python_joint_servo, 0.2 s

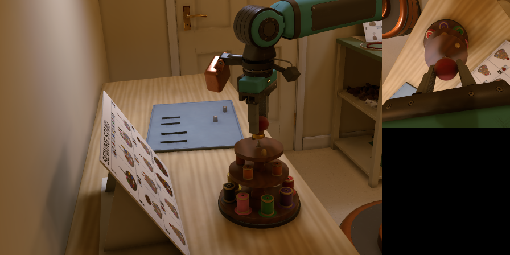R joints 8 1 92 0 86 52, 665 -85 218, 0 0 -100, 87 50 0, 44. Camera 1229 633 601, -44 -81 -39, -87 50 -6
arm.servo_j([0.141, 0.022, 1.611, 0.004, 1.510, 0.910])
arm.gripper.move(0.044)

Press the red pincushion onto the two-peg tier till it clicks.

arm.servo_j([0.142, 0.022, 1.627, 0.003, 1.493, 0.908])
arm.gripper.move(0.032)
